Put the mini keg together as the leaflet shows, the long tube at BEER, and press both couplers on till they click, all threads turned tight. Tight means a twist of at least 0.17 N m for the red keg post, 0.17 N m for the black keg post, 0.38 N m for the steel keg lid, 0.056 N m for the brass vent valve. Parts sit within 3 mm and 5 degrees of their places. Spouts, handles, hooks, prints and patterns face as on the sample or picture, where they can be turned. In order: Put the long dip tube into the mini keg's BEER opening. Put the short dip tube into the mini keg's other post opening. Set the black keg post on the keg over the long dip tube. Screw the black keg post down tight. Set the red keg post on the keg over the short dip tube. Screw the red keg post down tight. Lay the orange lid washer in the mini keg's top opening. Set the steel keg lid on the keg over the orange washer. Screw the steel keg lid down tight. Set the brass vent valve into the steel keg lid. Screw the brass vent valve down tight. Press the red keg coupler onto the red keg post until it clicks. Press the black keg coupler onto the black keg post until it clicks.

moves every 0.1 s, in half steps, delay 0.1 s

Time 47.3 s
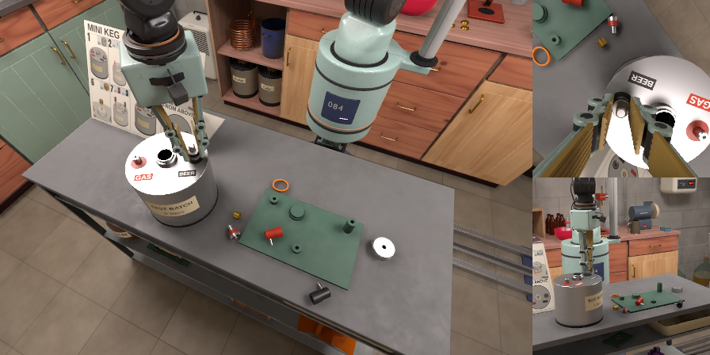C555 R461620350500600500404500474024e517447404

R500500500500580500500
R500500500501580501500
R500500500500578500500
R500500500500572500510
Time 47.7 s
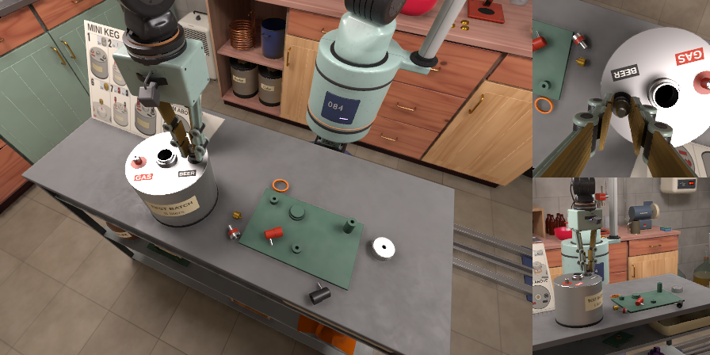C555 R461620350501600500408501540024e517447405

R500500500501546501506
hold
hold
R499500501500492500500
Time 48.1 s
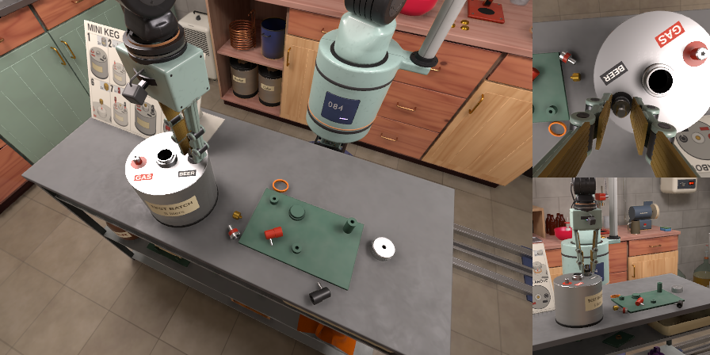C555 R461620350500600501419500558030e517447404

R500500500500466500500
R500500500499436499500
R500500500499422499500
R500500500500422500500
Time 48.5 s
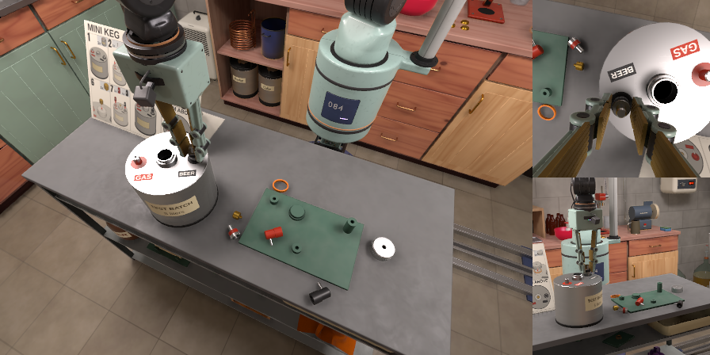C555 R461620350501600500402500521030e517447404

R500500500500422500500
R500500500500420500500
R500500500500420500500
R500500500500422500500
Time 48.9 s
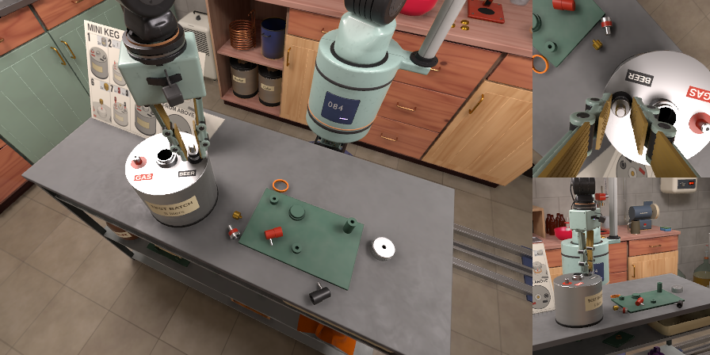C555 R461620350500600500405500469030e517447404

R500500500500422500500
R500500500500420500500
R500500500500422500500
R500500500500422500500
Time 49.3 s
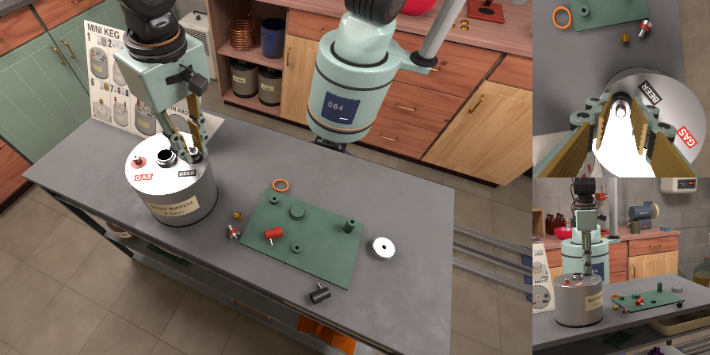C555 R461620350500600500440500420030e518447404

R500500500500420500500
R500500500500422500500
R500500500500422500500
R500500500500422500500
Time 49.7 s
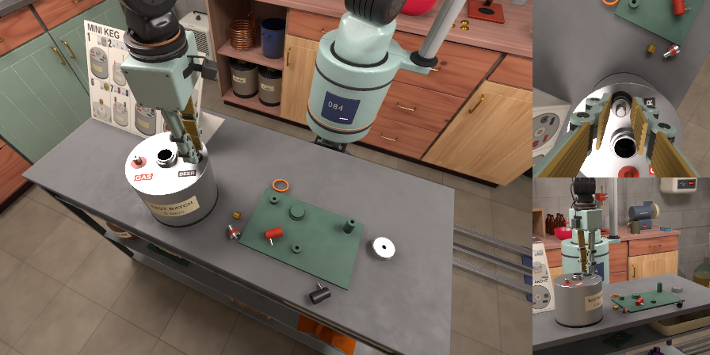C555 R461620350500600500503500400030e518447404

R500500500500422500500
R500500500501420499500
R500500500501420499500
R500500500500422500500
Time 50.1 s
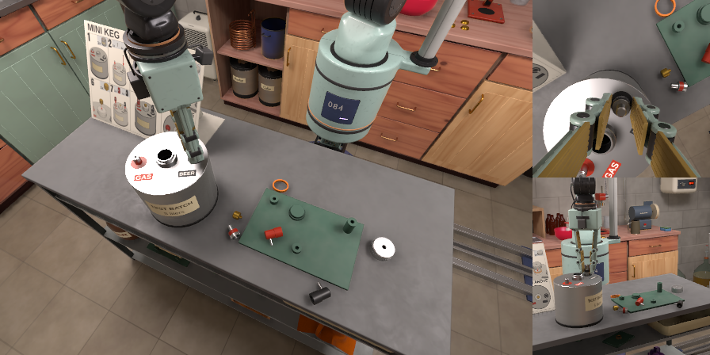C555 R461620350500600500554500416030e518447404

R500500500500422500500
R500500500500422500500
R500500500500422500500
R500500500500420500500
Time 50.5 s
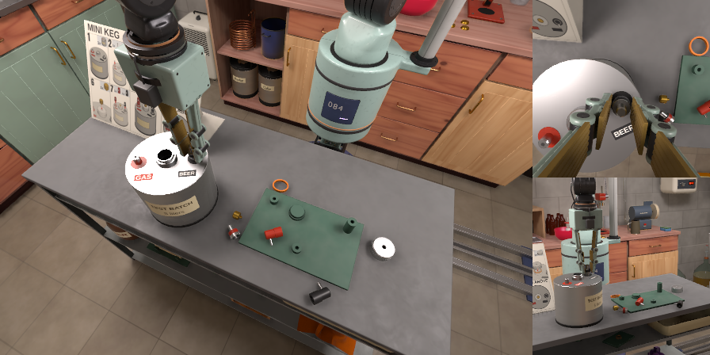C555 R461620350500600500595500468030e518447404

R500500500500420500500
R500500500500422500500
R500500500499422499500
R500500500500422500500
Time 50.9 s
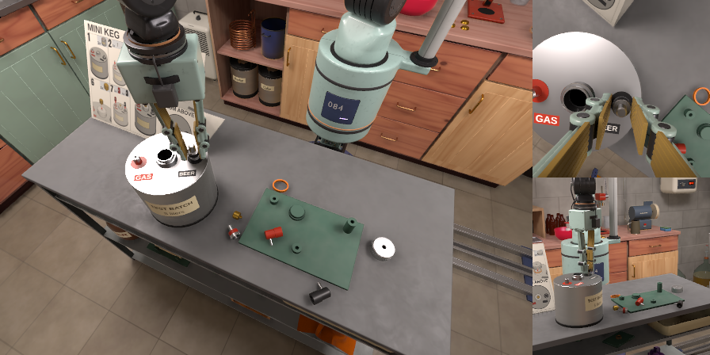C555 R461620350500600500596500527030e517447404

R499500501500422500500
R501500501500420500500
R500500500500420500500
R500500500500422500500
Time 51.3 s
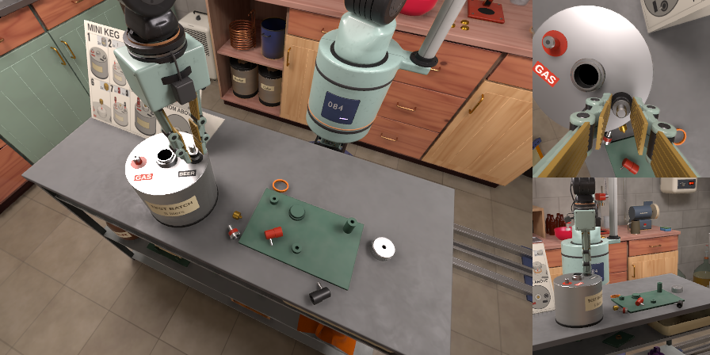C555 R461620350500600500563500577030e518447404

R500500500500422500500
R500500500500422500500
R500500500500422500500
R500500500500420500500
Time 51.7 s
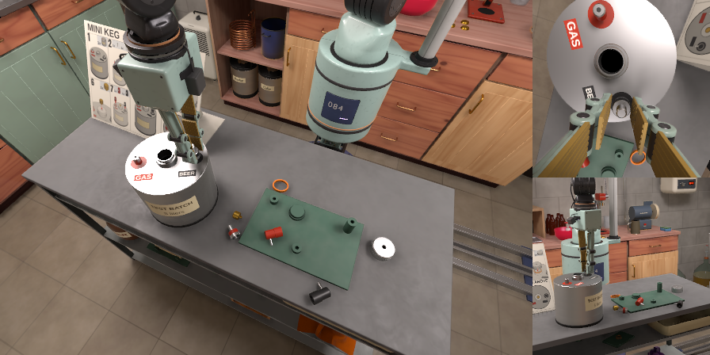C555 R461620350500600500509500600030e518447405

R500500500500420500500
R500500500500422500500
R500500500500428500500
R500502500500454500500
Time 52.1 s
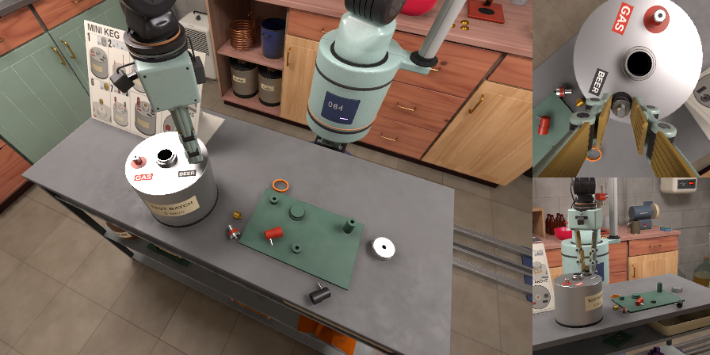C555 R461620350500600500452500588030e518447404

R500500500
hold
R500500500500502500485
hold
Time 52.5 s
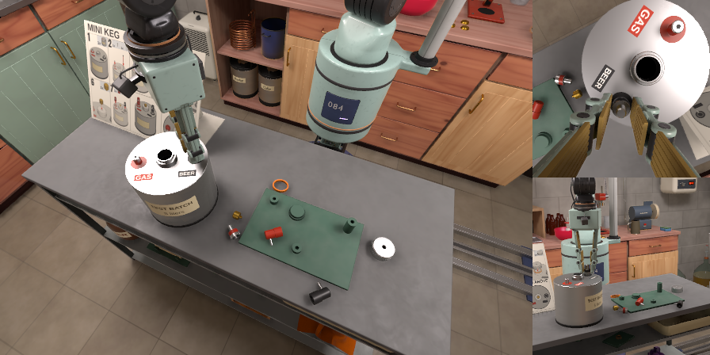C555 R461620350500600500446500584030e518447404

R500500500
hold
hold
hold
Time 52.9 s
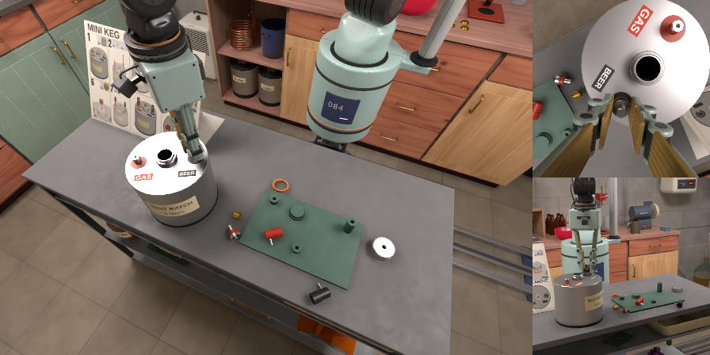C555 R461620350500600500446500584024e518447404

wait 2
R500500500500532500500
R500500500500566500500
R500500500500580500500
R500500500500580500500
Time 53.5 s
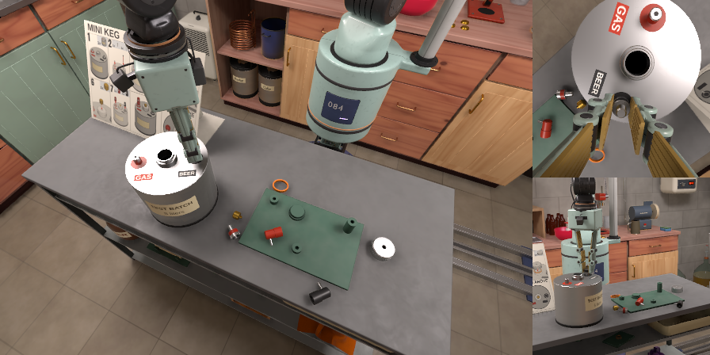C555 R461620350500600500483500599024e518447404

R500500500500578500500
R500500500500578500500
R500500500500580500500
R500500500500580500500
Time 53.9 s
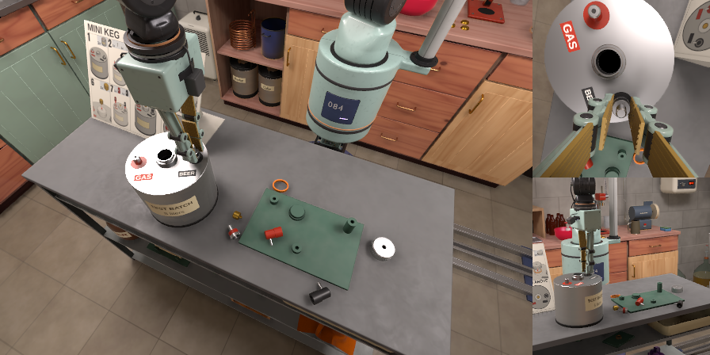C555 R461620350500600500535500594024e517447404

R500500500500578500500
R500500500500578500500
R500500500500578500500
R499500499500580500500
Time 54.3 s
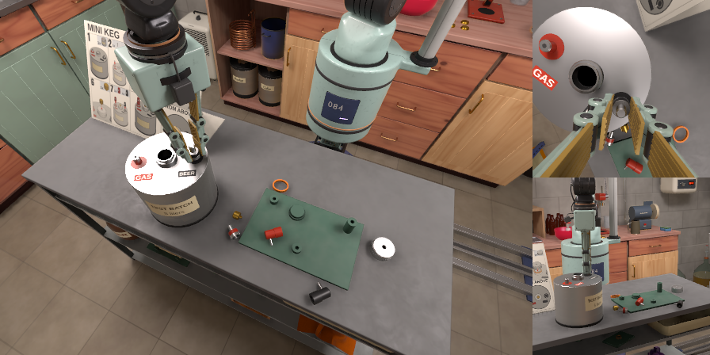C555 R461620350500600500586500551024e517447404

R499500499500580500500
R499500499500578500500
R499500499500578500500
R499500499500578500500
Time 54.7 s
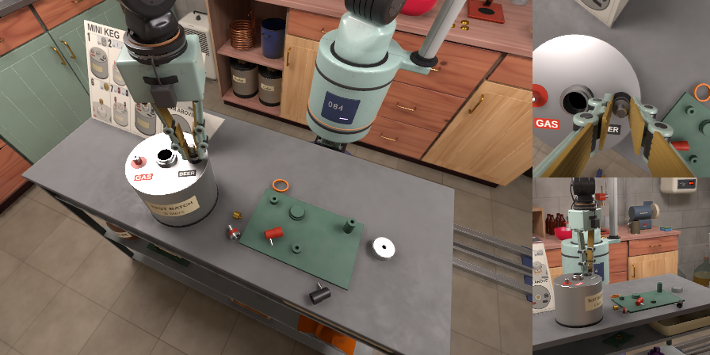C555 R461620350500600500600500492024e517447404

R499500499500578500500
R499500499500580500500
R499500499500580500500
R499500499500578500500
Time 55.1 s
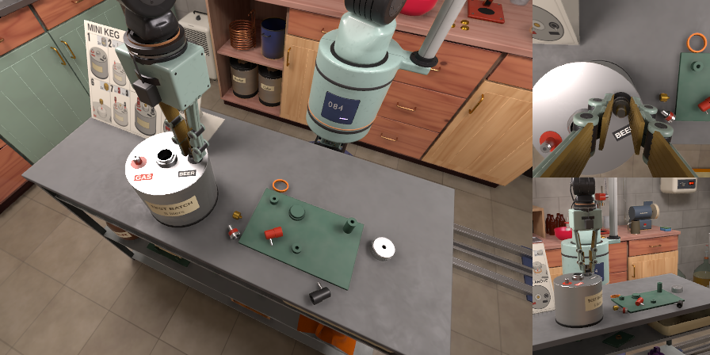C555 R461620350500600500582500443024e517447404

R499500499500578500500
R499500499500578500500
R499500499500580500500
R499500499500580500500
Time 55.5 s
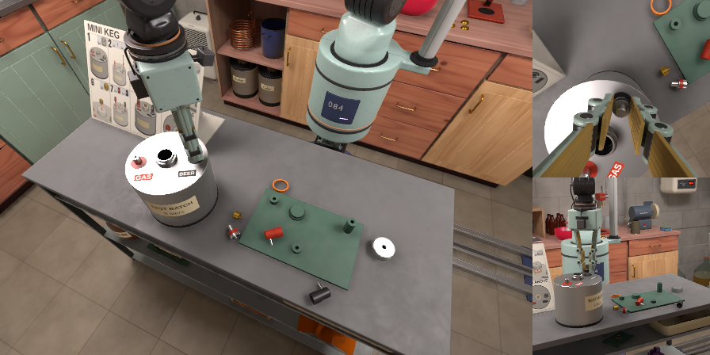C555 R461620350500600500528500404024e517447404

R499500499500578500500
R499500499500578500500
R497500500500578500500
R497500500500580500500
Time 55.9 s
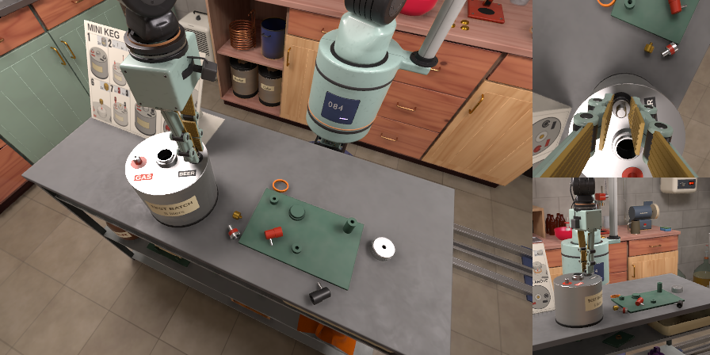C555 R461620350500600500469500405024e517447405

R499500499500580500500
R499500499500578500500
R499500499501578499500
R497500500501578499500
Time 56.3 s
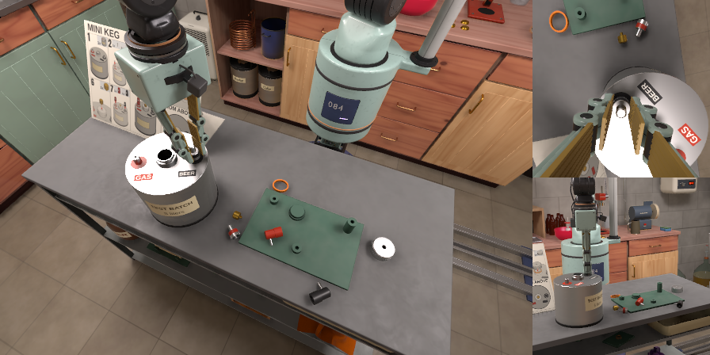C555 R461620350500600500420500440024e517447404

R499500501500578500500
R499500501500580500500
R500500500500580500500
R500500500500578500500
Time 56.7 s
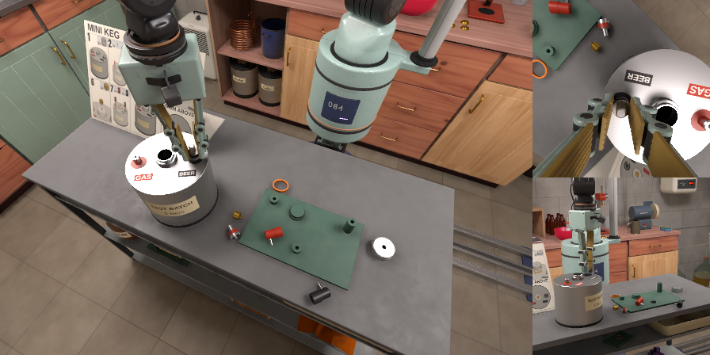C555 R461620350500600500400500496024e517447404

R500500500500578500500
R499500501500580500500
R499500501500574500510
R500500500500544500506
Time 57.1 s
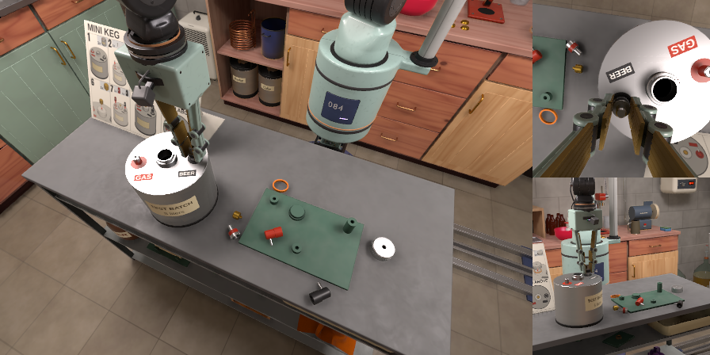C555 R461620350500600500415500552026e517447404

R500500500500514500500
hold
R500500500501494499500
R500500500501466499500
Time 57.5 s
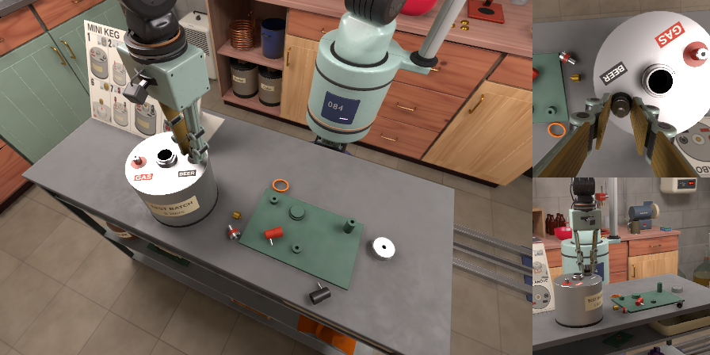C555 R461620350500600500418500558030e517447404

R500500500500436500500
R500500500499422501500
R500500500500420500500
R500500500500420500500
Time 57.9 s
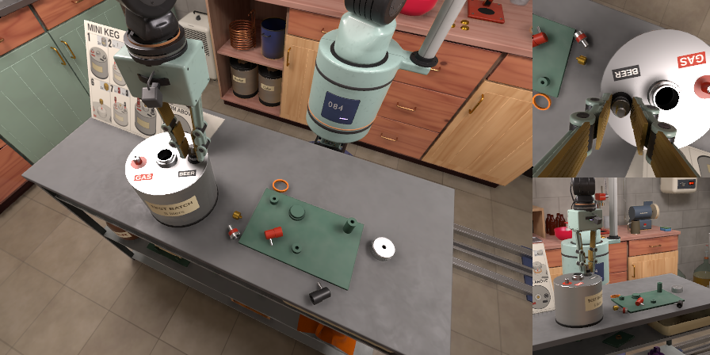C555 R461620350500600500400500506030e517447404

R500500500500422500500
R500498500500422500500
R500500500500420500500
R500500500500422500500
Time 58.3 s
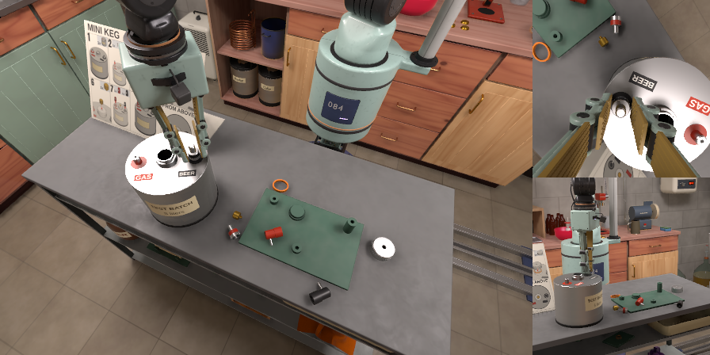C555 R461620350500600500415500448030e517447404

R500500500500422500500
R500500500500422500500
R500500500500422500500
R500500500500420500500
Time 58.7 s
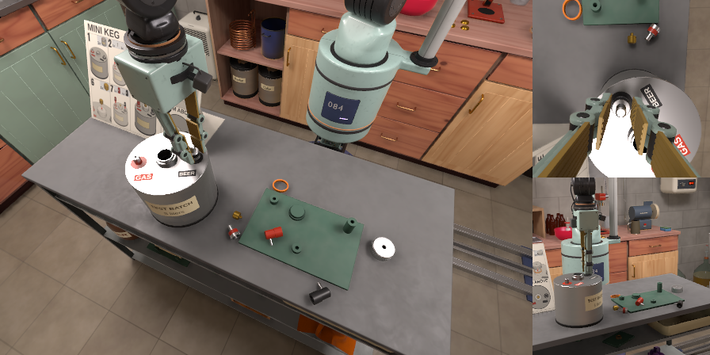C555 R461620350500600500452500412030e517447404

R500500500500420500500
R500500500500422500500
R500500500500422500500
R500500500501422499500
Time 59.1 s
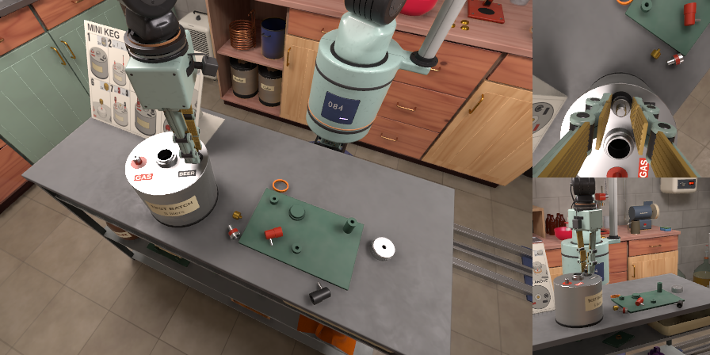C555 R461620350500600500518500402030e517447404

R500500500500422500500
R500502500500420500500
R500500500500422500500
R500500500500422500500
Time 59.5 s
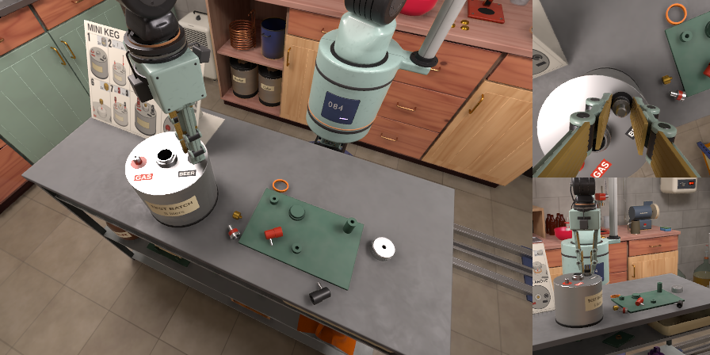C555 R461620350500600500571500429030e517447404

R500500500500422500500
R500500500500420500500
R500500500500420500500
R500500500500422500500
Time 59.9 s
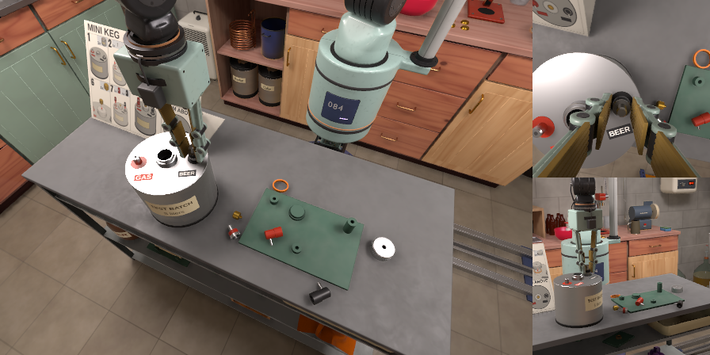C555 R461620350500600500597500475030e517447404

R500500500500422500500
R500500500500422500500
R500500500500422500500
R500500500500420500500
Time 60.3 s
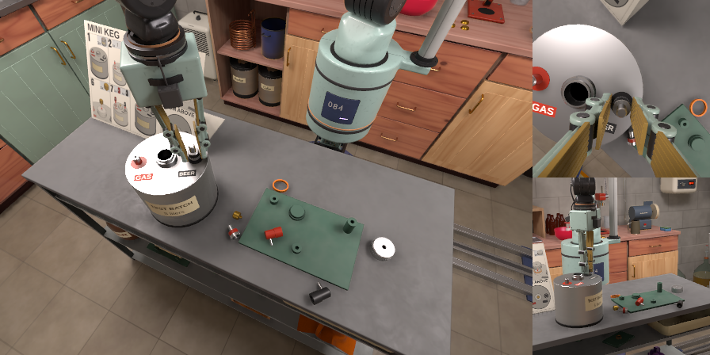C555 R461620350500600500591500541030e517447404

R500500500500420500500
R500498500500422500500
R500500500500422500500
R500500500500422500500
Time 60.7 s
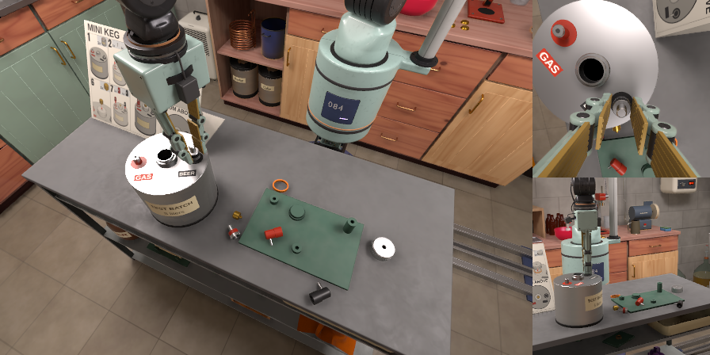C555 R461620350500600500558500582030e517447404

R500500500500422500500
R500500500500420500500
R500500500500420500500
R500500500500422500500
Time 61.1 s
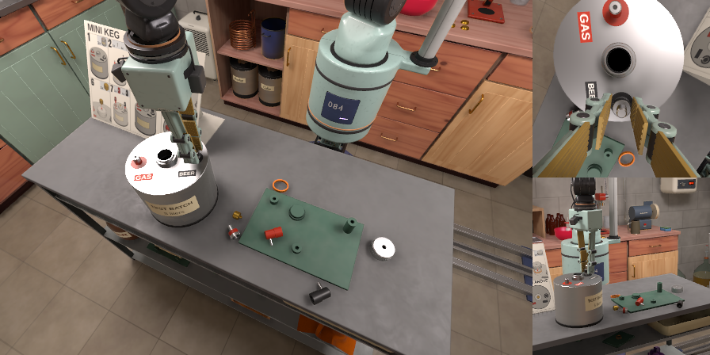C555 R461620350500600500501500600030e517447404

R500500500500422500500
R500500500500428500500
R500500500500456500500
R500500500500484500500
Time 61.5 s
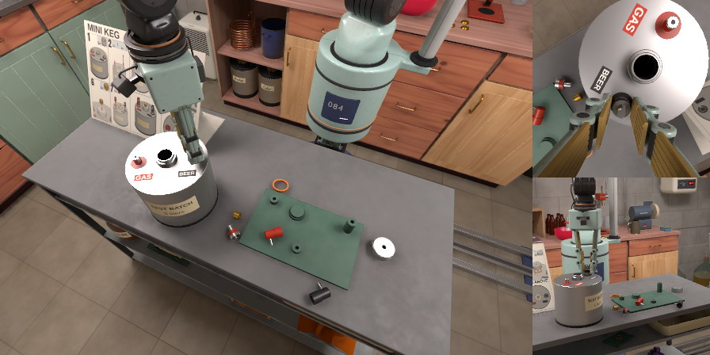C555 R461620350500600500447500585030e517447404

hold
R500500500500502500485
hold
hold
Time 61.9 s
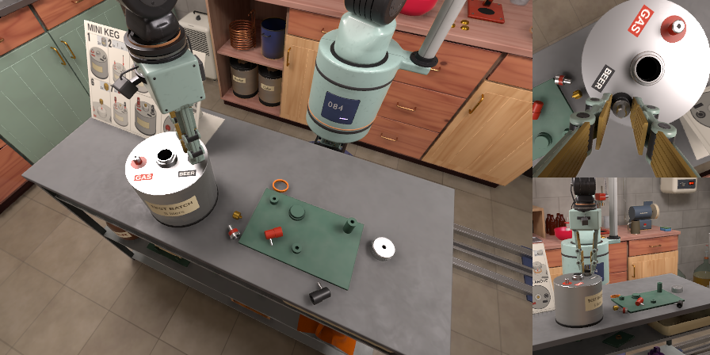C555 R461620350500600500446500584030e517447404

hold
hold
hold
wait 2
R500500500500532500500
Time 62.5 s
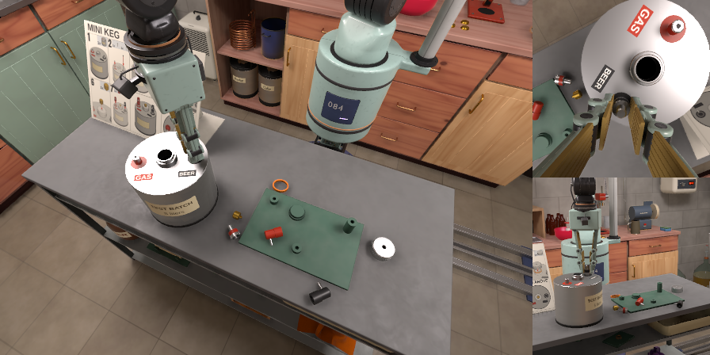C555 R461620350500600500446500584024e517447404

R500500500500566500500
R500500500500578500500
R500500500500580500500
R500500500500580500500
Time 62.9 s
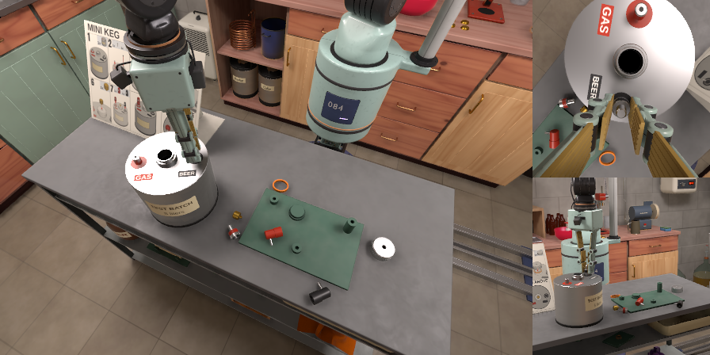C555 R461620350500600500490500600024e517447404

R500500500500578500500
R500500500500578500500
R500500500500578500500
R500500500500580500500
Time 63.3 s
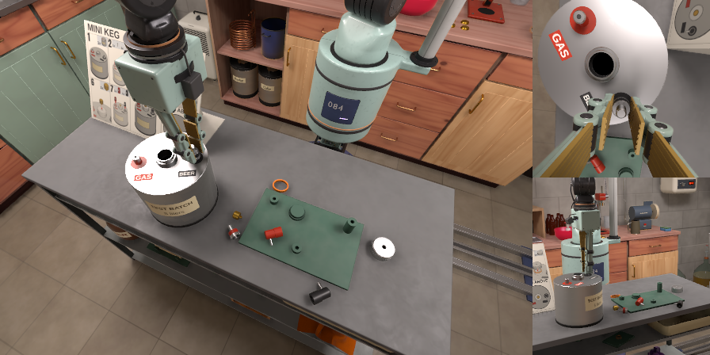C555 R461620350500600500555500583024e517447404

R500500500500580500500
R501500499500578500500
R500500497500578500500
R499500499500578500500
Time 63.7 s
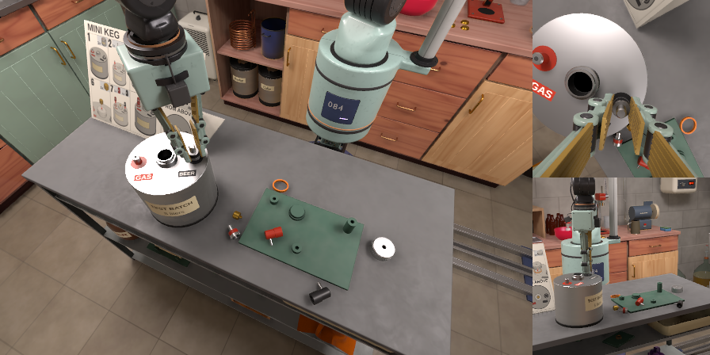C555 R461620351500600500593500537024e517447404

R499500499500580500500
R499500499500580500500
R499500499500578500500
R499500499500578500500
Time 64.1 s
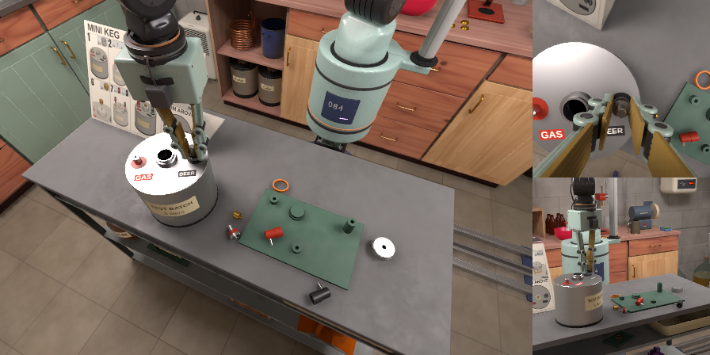C555 R461620351500600500599500485024e517447404

R499500499500578500500
R499500499500578500500
R499500499500580500500
R499500499501580501500
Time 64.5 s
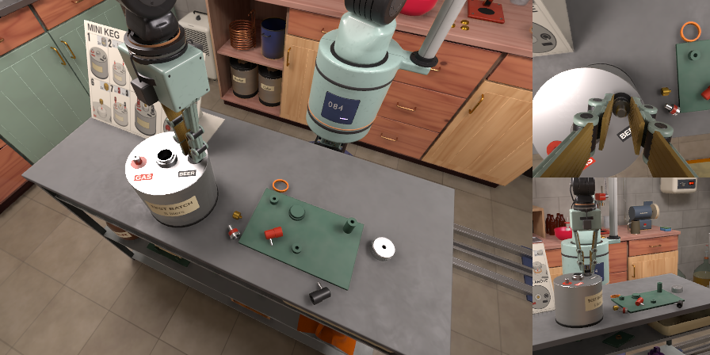C555 R461620350500600500567500426024e517447404

R499500499501578501500
R499500499500578500500
R497500500500580500500
R497500500500578500500
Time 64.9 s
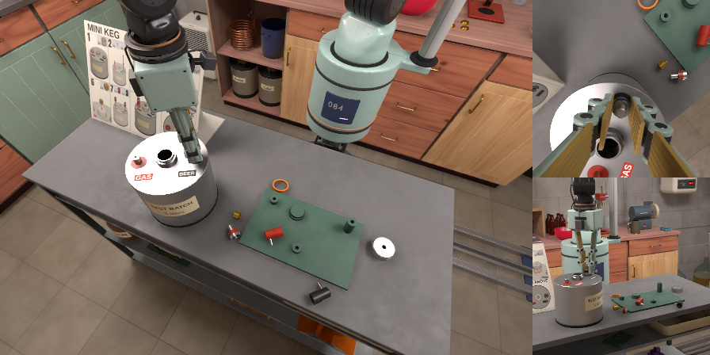C555 R461620350500600500521500402024e517447404

R497500500500578500500
R497500500501578501500
R497500500501580501500
R497500500500580500500
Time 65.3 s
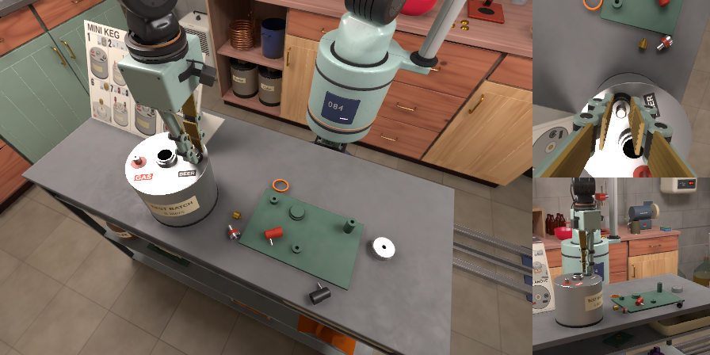C555 R461620350500600500455500411024e517447404

R497500500500578500500
R497500500500578500500
R499500501500578500500
R499500501500580500500
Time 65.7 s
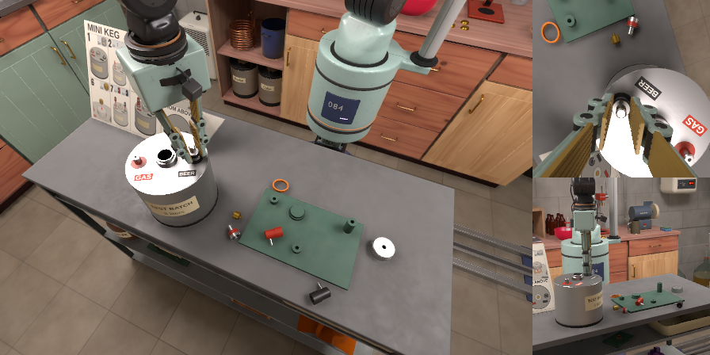C555 R461620350500600500416500446024e517447404

R499500501500580500500
R499500501500578500500
R499500501501578499500
R499500501501578499500
